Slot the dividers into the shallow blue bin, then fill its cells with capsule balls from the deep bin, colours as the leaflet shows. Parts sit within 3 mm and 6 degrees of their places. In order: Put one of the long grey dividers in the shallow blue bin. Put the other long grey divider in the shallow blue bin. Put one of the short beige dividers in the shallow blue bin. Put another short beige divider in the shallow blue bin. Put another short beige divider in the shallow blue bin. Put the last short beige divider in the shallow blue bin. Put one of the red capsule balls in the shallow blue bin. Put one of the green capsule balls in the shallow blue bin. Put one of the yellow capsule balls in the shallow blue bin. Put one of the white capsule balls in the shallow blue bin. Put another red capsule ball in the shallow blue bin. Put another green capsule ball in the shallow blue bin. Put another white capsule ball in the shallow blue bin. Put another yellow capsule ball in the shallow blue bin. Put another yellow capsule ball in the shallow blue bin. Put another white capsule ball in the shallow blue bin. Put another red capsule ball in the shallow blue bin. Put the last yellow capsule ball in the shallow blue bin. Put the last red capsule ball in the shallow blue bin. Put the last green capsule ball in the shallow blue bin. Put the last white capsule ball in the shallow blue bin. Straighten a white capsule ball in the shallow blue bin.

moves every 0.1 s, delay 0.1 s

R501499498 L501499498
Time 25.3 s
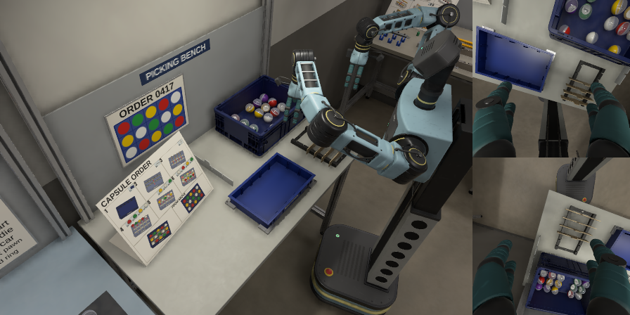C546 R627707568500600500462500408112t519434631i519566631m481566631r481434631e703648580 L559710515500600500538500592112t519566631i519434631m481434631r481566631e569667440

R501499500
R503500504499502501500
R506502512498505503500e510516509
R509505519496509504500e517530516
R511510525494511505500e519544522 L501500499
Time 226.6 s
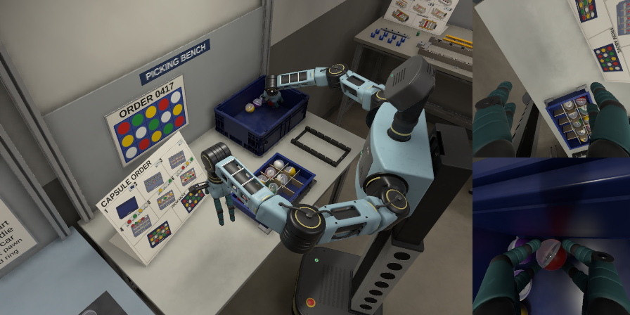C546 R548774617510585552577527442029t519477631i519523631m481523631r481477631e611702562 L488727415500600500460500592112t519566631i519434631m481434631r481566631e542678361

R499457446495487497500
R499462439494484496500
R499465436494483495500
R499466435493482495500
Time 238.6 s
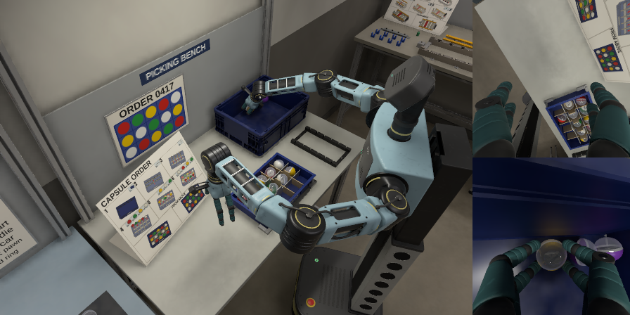C546 R519776606483585550568473568031t518477631i519524631m481523631r481477630e597705554 L488727415500600500460500592112t518566631i519434631m481434631r481566631e542678361

R512449461496501499500i500489497m500489497r500510497
R514454449494500498500t500508498i500488497m500488497r500511497
R515459442493500497500i500487497m500487497r500512497
R515462439493500497500
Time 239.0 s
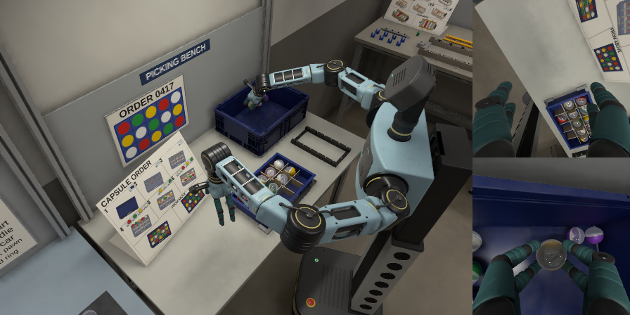C546 R522761594483587547568476569030t519477631i519523631m481523631r481477630e605697560 L488727415500600500460500592112t518566631i519434631m481434631r481566631e542678361

R515463438493501497500e509483503
R515463438493501497500i500487496m500487496e505484502
R515463438492500496500e501485500
R515465437492500496500e497487498
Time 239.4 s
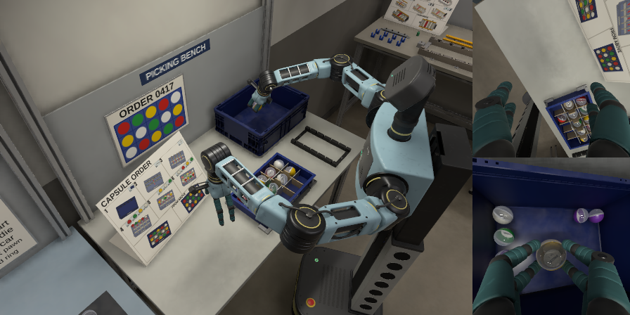C546 R526749574485590541568479570030t519477631i519523631m481523631r481477631e610691563 L488727415500600500460500592112t519566631i519434631m481434631r481566631e542678361

R516469435492500496500e495487497
R516476432492500496500
R516483431492500497500
R517490429492500496500
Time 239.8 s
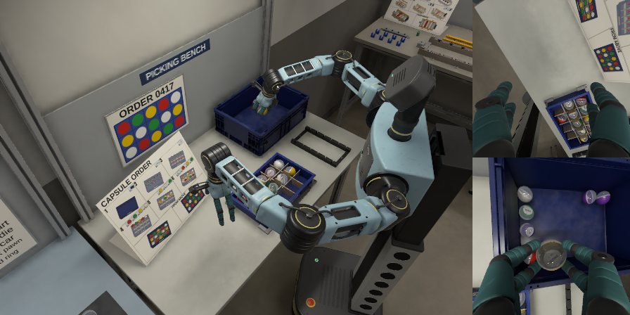C546 R531740553488593533567483572030t519477631i519523631m481523631r481477631e610687562 L488727415500600500460500592112t519566631i519434631m481434631r481566631e542678361

R517495429491501496500
R518498428491501496500
R517499428491500497500
R517499428491500497500
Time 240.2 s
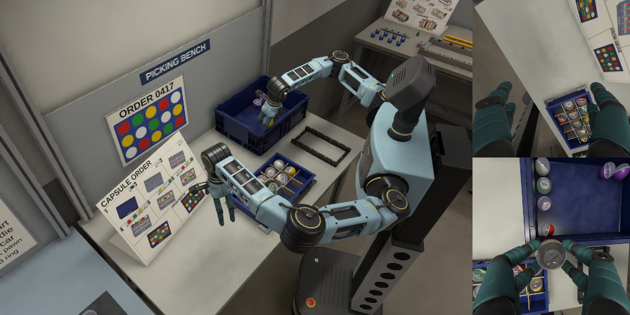C546 R536738530491596525567487573030t519477631i519523631m481523631r481477631e605686560 L488727415500600500460500592112t518566631i519434631m481434631r481566631e542678361

R517500428491500497500
R518500428491500496500e472497480
R518500428491500496500e471498478
R518501428491500497500
